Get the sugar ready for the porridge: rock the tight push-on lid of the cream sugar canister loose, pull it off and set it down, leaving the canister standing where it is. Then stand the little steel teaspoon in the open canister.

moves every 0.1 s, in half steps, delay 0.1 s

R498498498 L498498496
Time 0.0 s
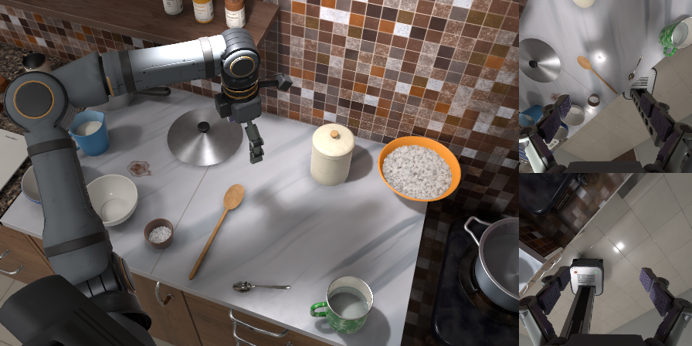C554 R606758292500600500541500409106e535727260 L487706418500600500541500409106e410649390

L496498498
L498502502500500498500
L497510510502500496500
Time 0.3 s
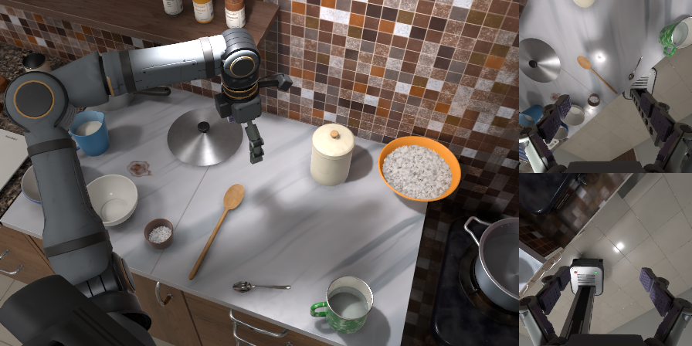C554 R606758292500600500541500409106e536727260 L487706418500600500541500409106e410649390

L496520520505500492500
L497532530507502491500
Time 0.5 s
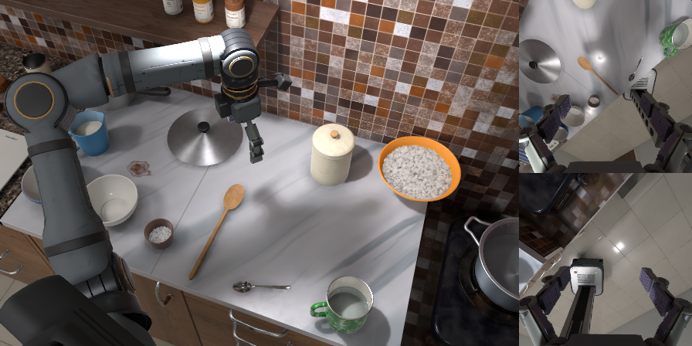C554 R606758292500600500541500409106e536727260 L487707419501600500541500409106e410650391

L502542538508502487500
L509552541510502485500
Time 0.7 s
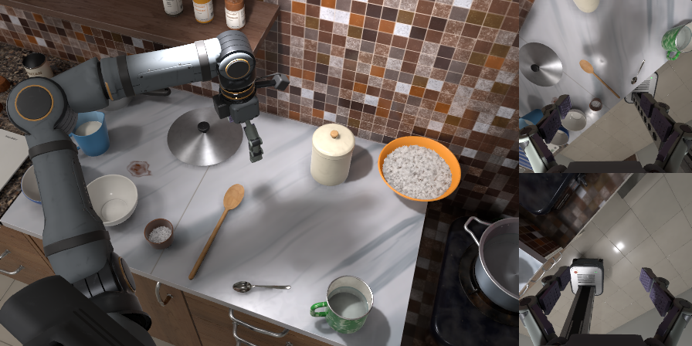C554 R606758292500600500541500409106e536727260 L487709421503600502541500409106e408655393

L519558542512500481500
L530564540514500479500
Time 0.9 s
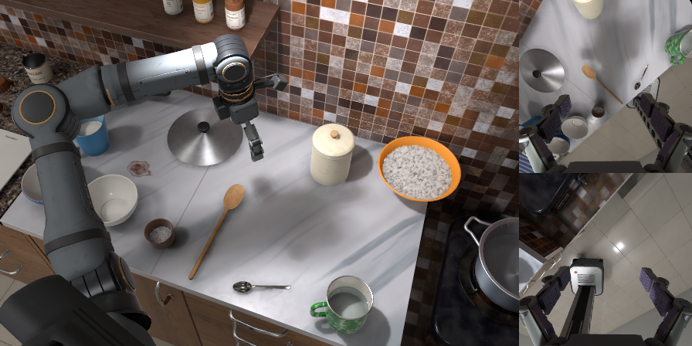C554 R606758292500600500541500409106e536727260 L488714426509600504540500408106e406663396

L542566535515500475500
L553564528515500474500e517644526
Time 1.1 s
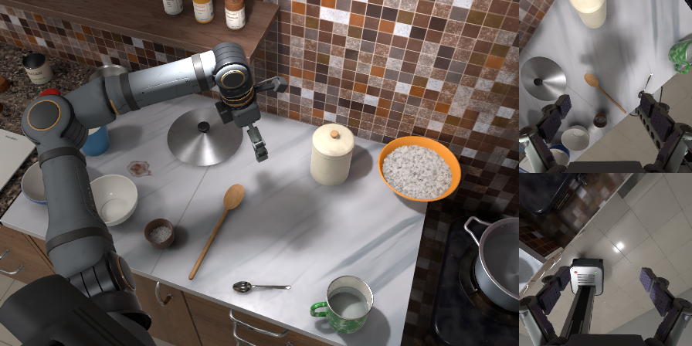C554 R606758292500600500541500409106e536727260 L490718429513599507540501409106e405672399

L564560519515498472500e530650517
L573552510515496472500e543644509
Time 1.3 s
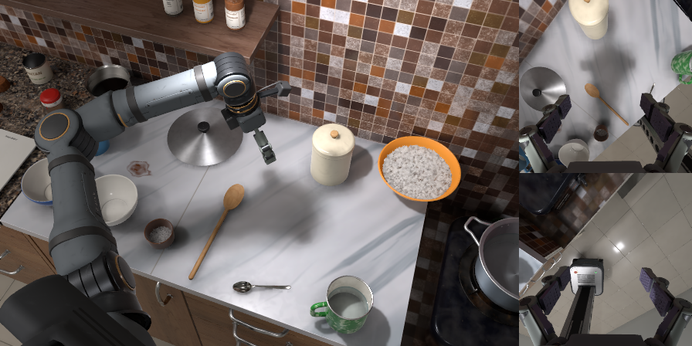C554 R606758292500600500541500409106e536727260 L496725433522597511540501408106e406684402

R498498496 L578544503513494471500
L581532495513494473500
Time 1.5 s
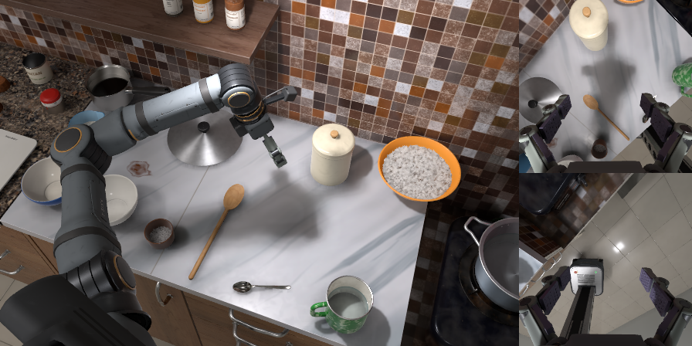C554 R606758292500600500541500409106e536727260 L500729434528595514541501409106e409696403

L576524490511494475500
L568514487510494479500
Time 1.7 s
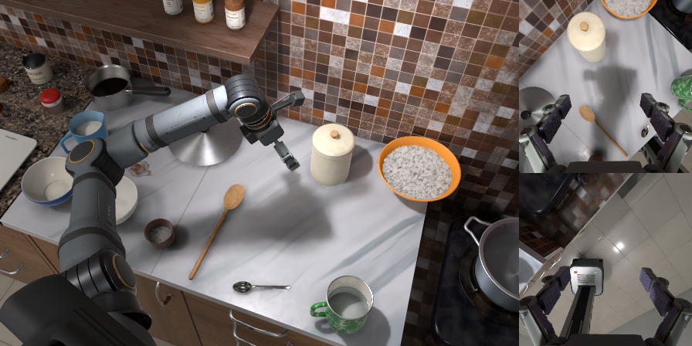C554 R606758292500600500541500409106e536727260 L507732434535592518543501410106e413706403

L556508488508496483500
L542502489506496487500
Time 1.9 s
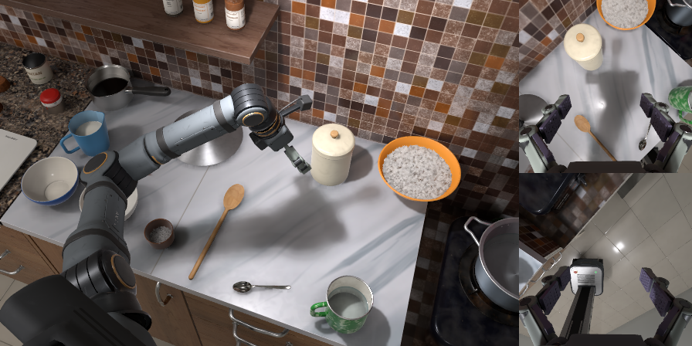C554 R606758292500600500541500409106e535727260 L515735433541588521545501411106e418715401

L525500491503498490500
L511498493
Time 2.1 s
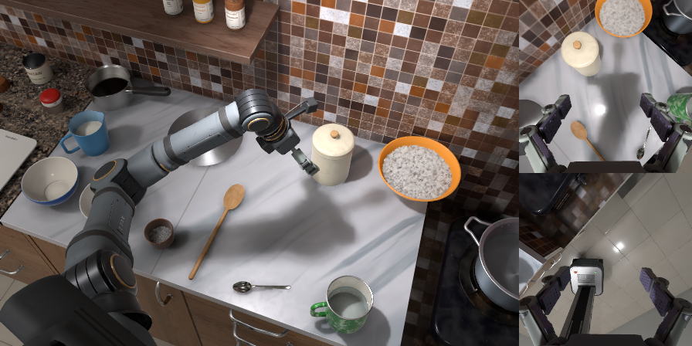C554 R606758292500600500541500409106e535727260 L519735432544587523546500411106e422720400

hold
hold
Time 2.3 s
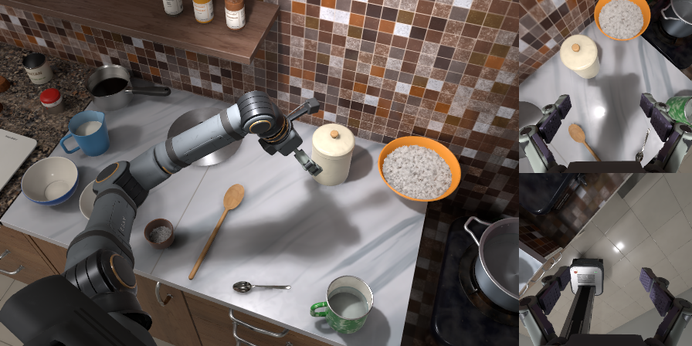C554 R606758292500600500541500409106e535727260 L520735432545586523546500411106e423721400

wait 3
L496496496
L495496493
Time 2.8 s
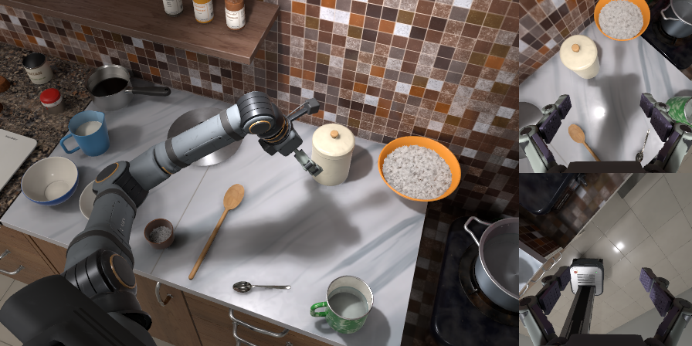C554 R606758292500600500541500409106e535727260 L520735432546586523546500411106e422721400

hold
L494496495
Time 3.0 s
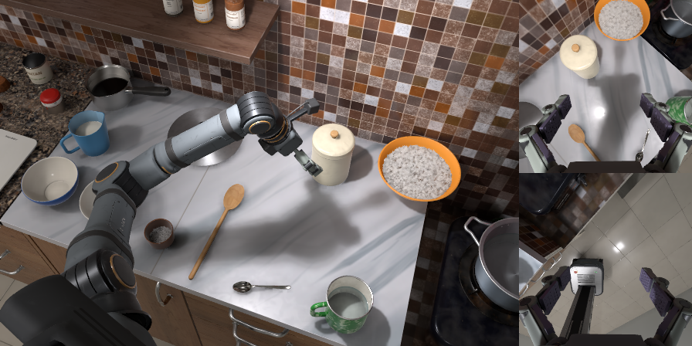C554 R606758292500600500541500409106e535727260 L520735432546586523546500411106e422721400

hold
hold
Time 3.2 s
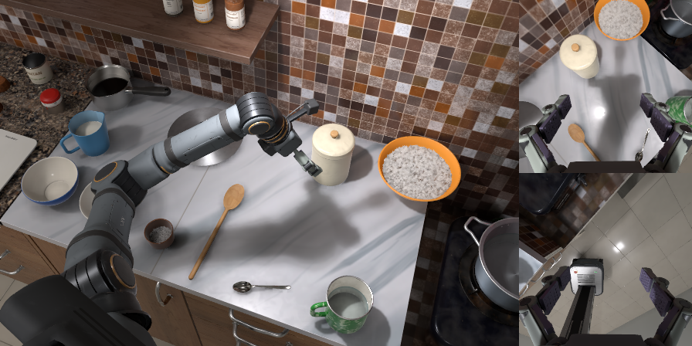C554 R606758292500600500541500409106e535727260 L519735431546586523546500411106e422721400

hold
L510498519500492502489
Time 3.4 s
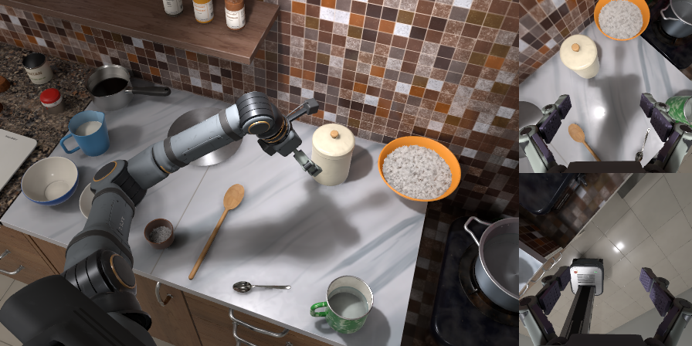C554 R606758292500600500541500409106e535727260 L519735432546586523546500411106e422720400

L524500541498482504468
L544504573495468508500
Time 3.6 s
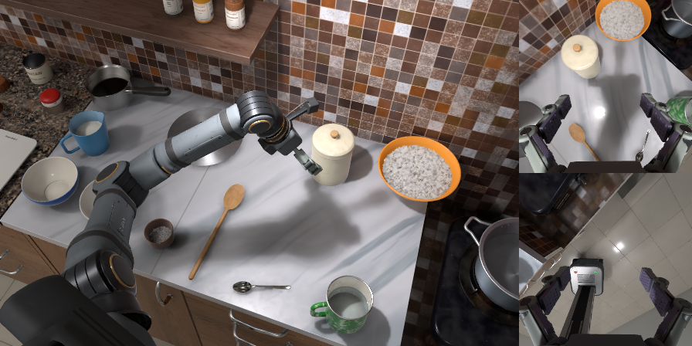C554 R606758292500600500541500409106e535727260 L519735432545586524546500411106e423721400

L560508591493458509460
L568508598493454511463
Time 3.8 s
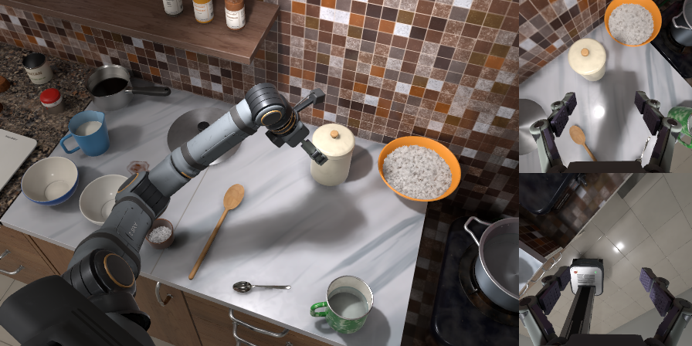C554 R606758292500600500541500409106e535727260 L523735440541587526555499417086e433727397

L564506592493456511469
L550502572495464509500
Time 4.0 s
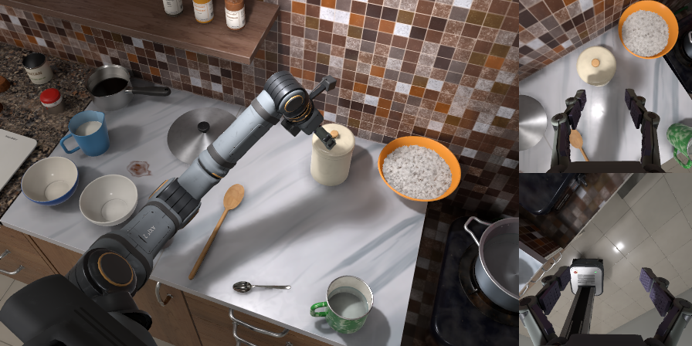C554 R606758292500600500541500409106e535727260 L530736449535590528566498425057e449728394

L534500552499472508500
L519498528
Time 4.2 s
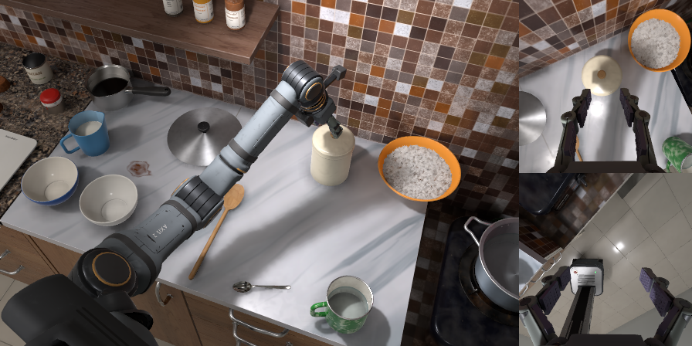C554 R606758292500600500541500409106e535727260 L534737456529591529573498432049e461724392

L507496511504492502500
hold
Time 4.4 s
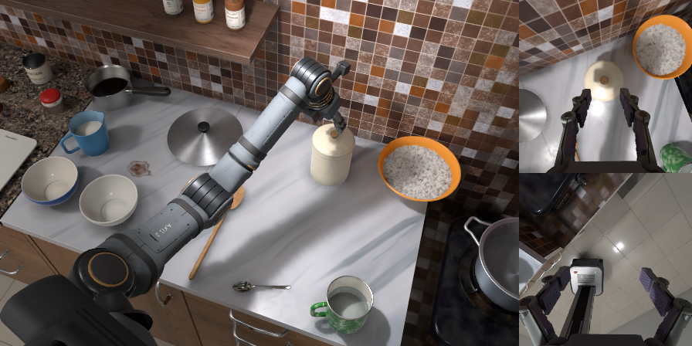C554 R606758292500600500541500409106e535727260 L536737458526592530576499435049e466720391

hold
L498498498
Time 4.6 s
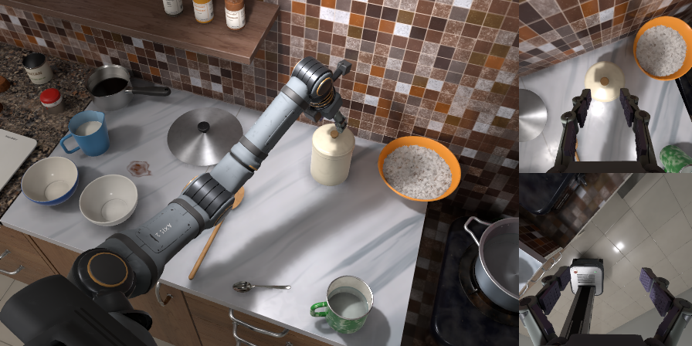C554 R606758292500600500541500409106e535727260 L536737458526592531577500436049e467720391

hold
L500500498500500500497
L504514502
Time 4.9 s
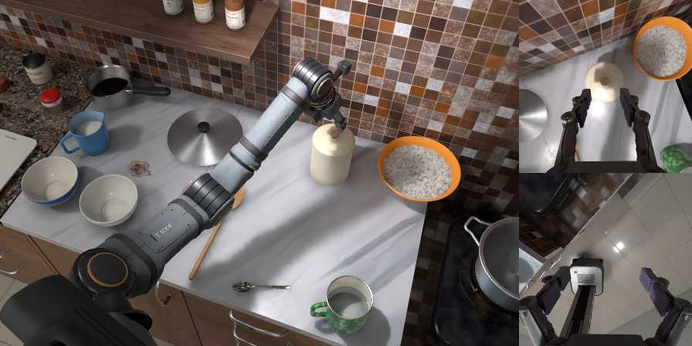C554 R606758292500600500541500409106e535727260 L536737458526591531577500436049e467720391

L507532509500500500493
L512554517
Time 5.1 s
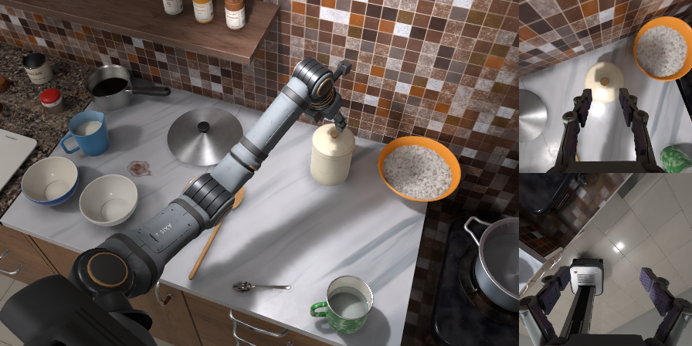C554 R606758292500600500541500409106e535727260 L536737458526592531577500436046e467720390

L516566522500498498496
L516564520
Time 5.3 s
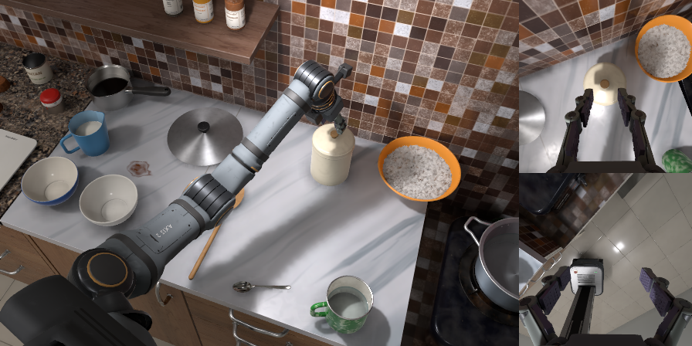C554 R606758292500600500541500409106e535727260 L537742460526592531577500436041e468720390

L512552515502500498496
L509538509
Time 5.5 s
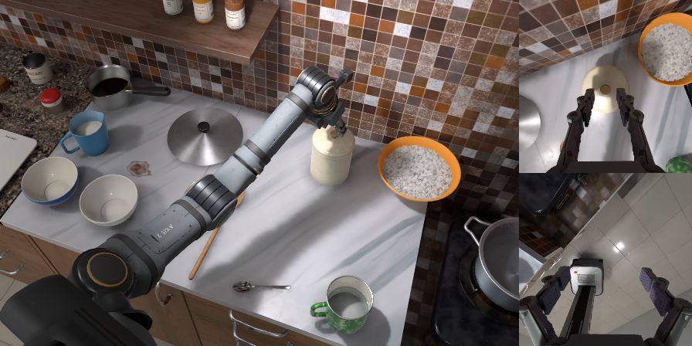C554 R606758292500600500541500409106e535727260 L539748462526592531577500436037e469720390

L505526507
L504514502
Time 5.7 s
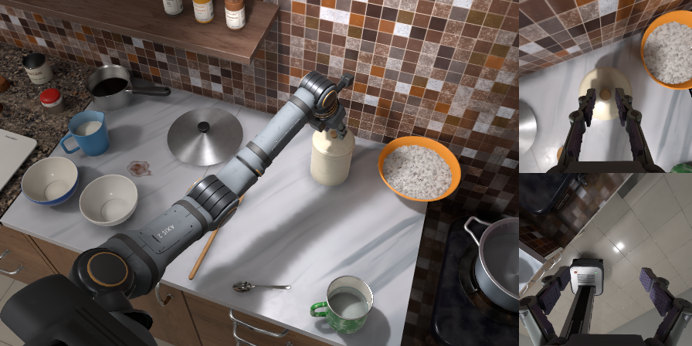C554 R606758292500600500541500409106e535727260 L540752464526591531577500436033e469720389

hold
hold
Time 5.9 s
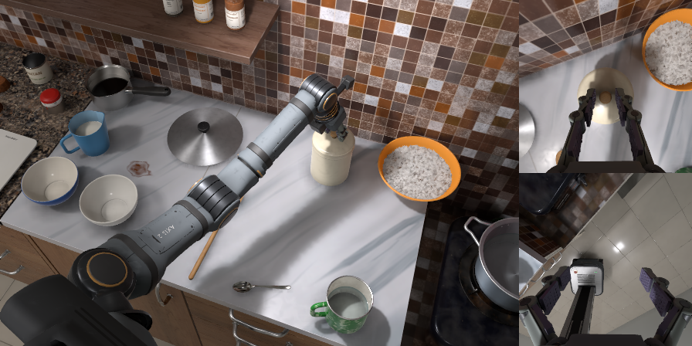C554 R606758292500600500541500409106e535727260 L540754464526591531577500436033e470720389

L498498496500500500490
hold
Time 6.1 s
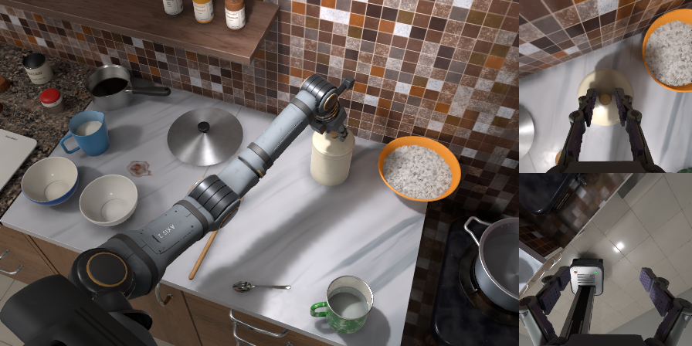C554 R606758292500600500541500409106e535727260 L541754464526591531577500436033e470719389

hold
hold
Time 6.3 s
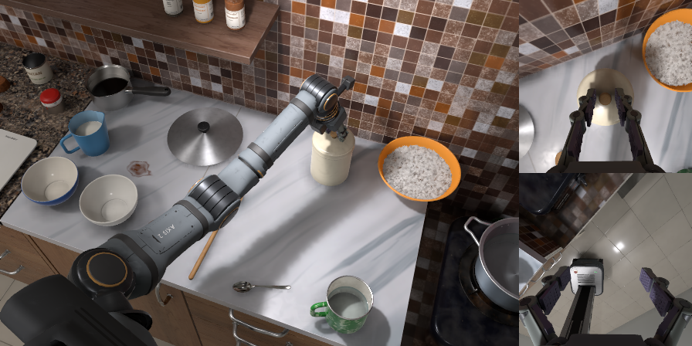C554 R606758292500600500541500409106e535727260 L541754464526591531577500436029e470719389

L496496496500498500494
hold
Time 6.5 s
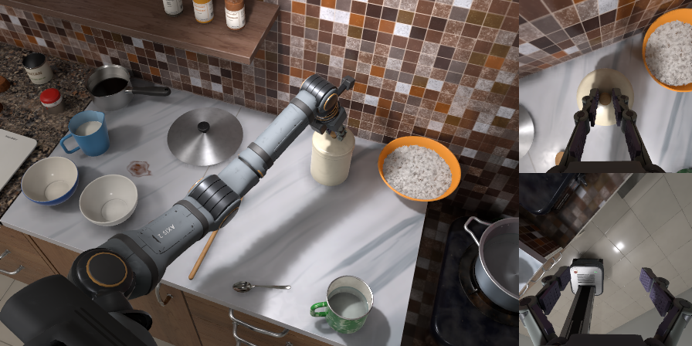C554 R606758292500600500541500409106e535727260 L541754464526591531577500436023e470719389

hold
L498496496
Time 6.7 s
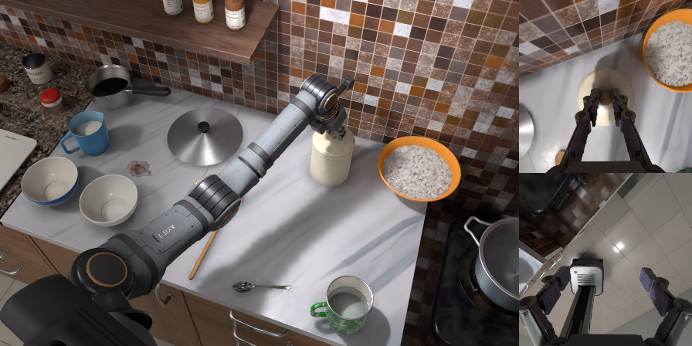C554 R606758292500600500541500409106e535727260 L541754464526591531577500436020e470719389

L498496496500500500490
L498498496500500500490
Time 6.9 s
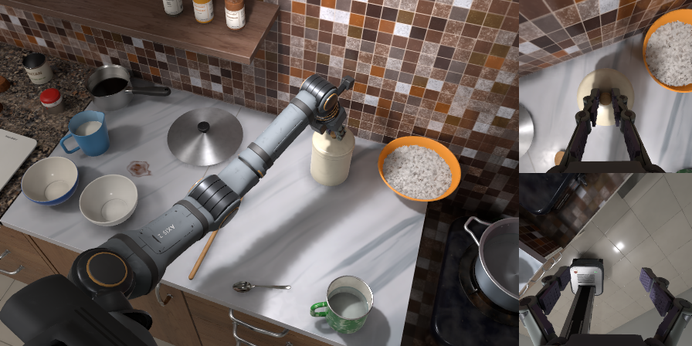C554 R606758292500600500541500409106e535727260 L541754464526591531577500437020e470719389

L498498496500500500490
hold
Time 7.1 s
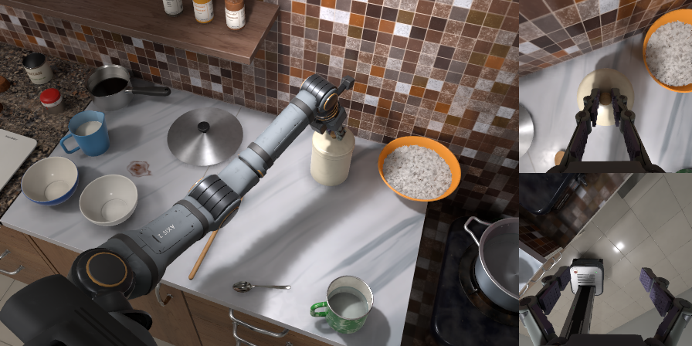C554 R606758292500600500541500409106e535727260 L541754464526591531577500437019e470719389

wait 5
L499498494
hold
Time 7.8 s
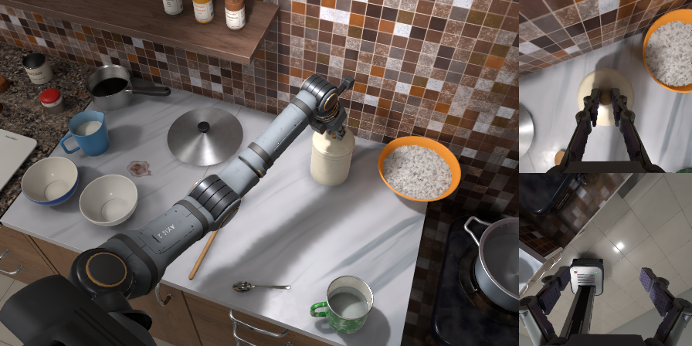C554 R606758292500600500541500409106e535727260 L541754464526591531577500437019e470719389

hold
hold
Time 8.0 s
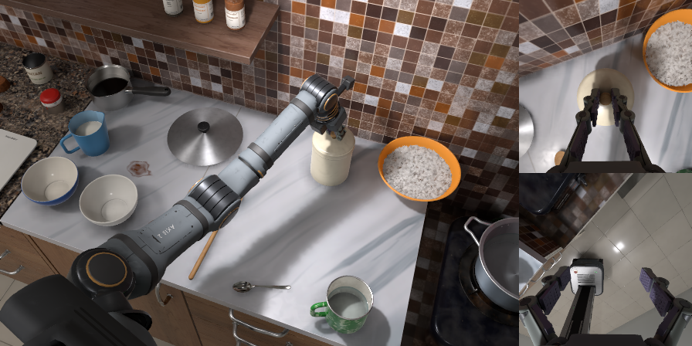C554 R606758292500600500541500409106e535727260 L541754464526591531577500437019e470719389

L501498494504500504500
L503496494507500507500
hold
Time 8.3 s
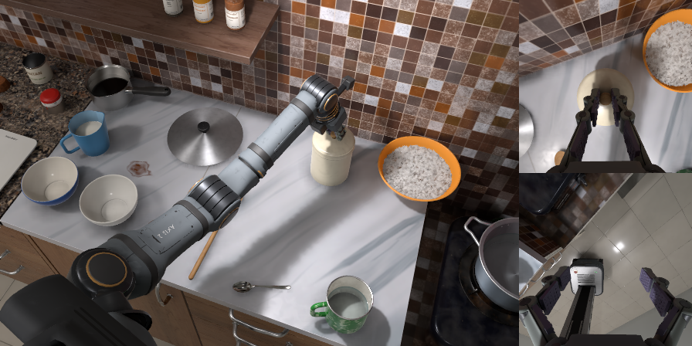C554 R606758292500600500541500409106e535727260 L541754464526591531577500437019e470719389

L498498498504500502500
L494498499495500493500
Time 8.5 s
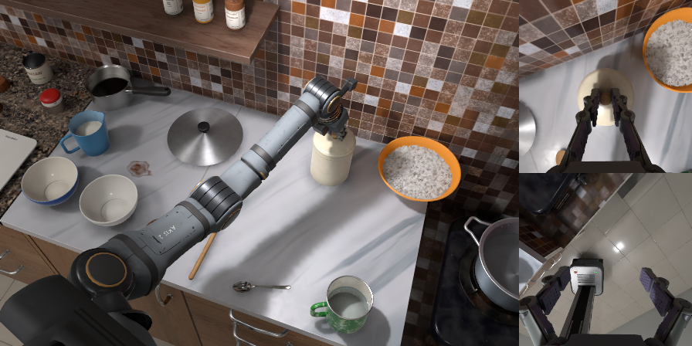C554 R606758292500600500541500409106e535727260 L542754464524591533577503437019e471719388

L490496501489500487500
L492496501489500487500
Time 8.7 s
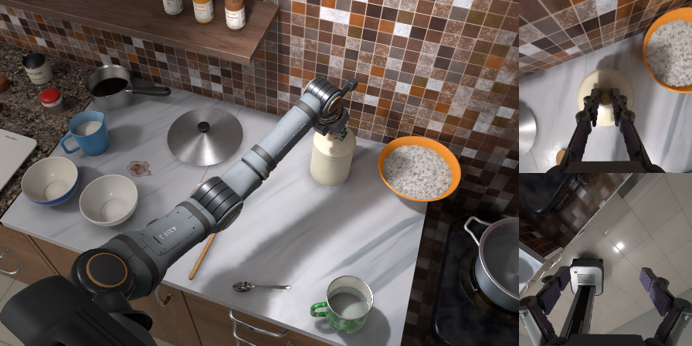C554 R606758292500600500541500409106e535727260 L542754464524591534577503437019e471720388

L494492499495500493500
L498494496505500507500
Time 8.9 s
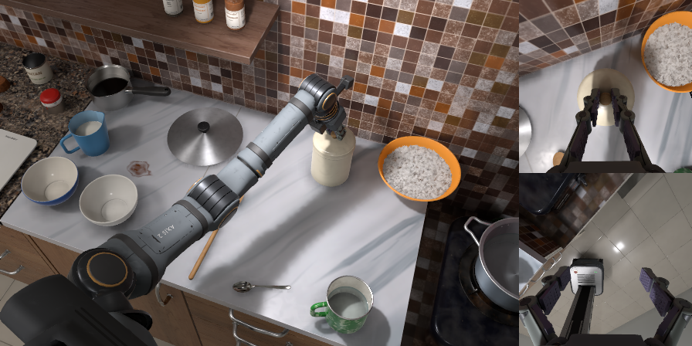C554 R606758292500600500541500409106e535727260 L541754464528591530577497437019e469720389

L503494492511500513500
L503494492
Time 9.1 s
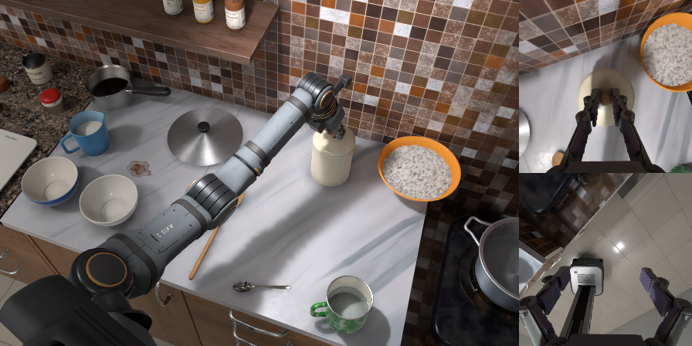C554 R606758292500600500541500409106e535727260 L541754464529591529577496437019e469719390

L501492494504500504500
L496492498498500496500
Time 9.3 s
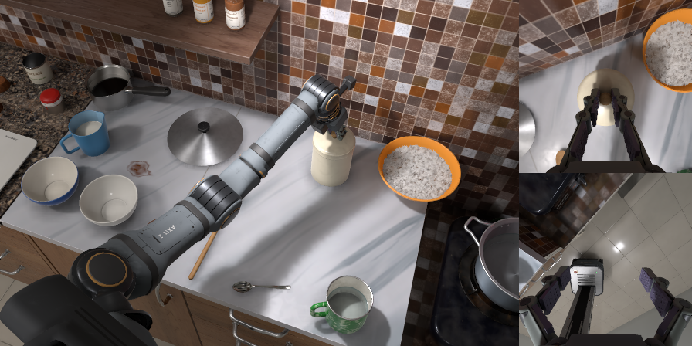C554 R606758292500600500541500409106e535727260 L541754464524591533577502436019e471719388

L494490499495500491500
L494492499
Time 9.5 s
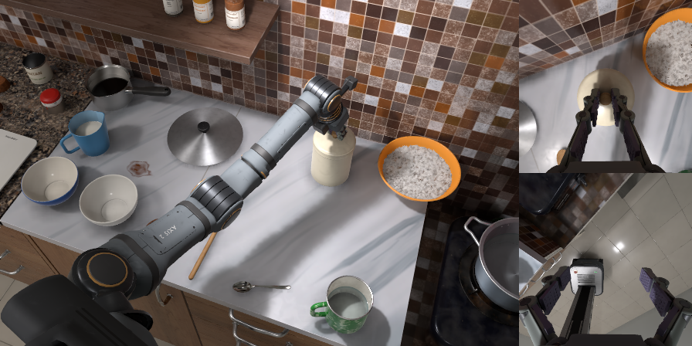C554 R606758292500600500541500409106e535727260 L541753464524591533577502436019e471719388

L496492498498500498500
hold
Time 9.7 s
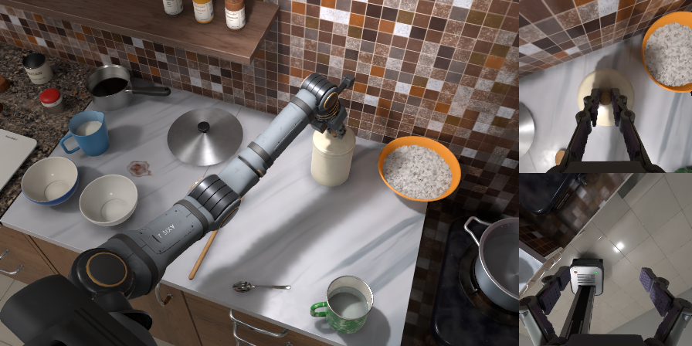C554 R606758292500600500541500409106e535727260 L541753464526591531577500437019e470719389

hold
L498496496
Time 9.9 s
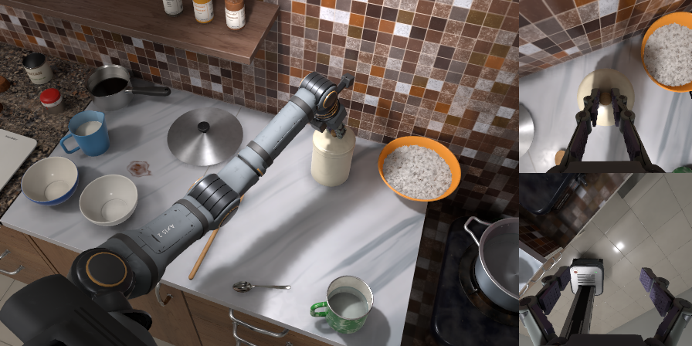C554 R606758292500600500541500409106e535727260 L541753464527591531577499436019e470719389

hold
hold
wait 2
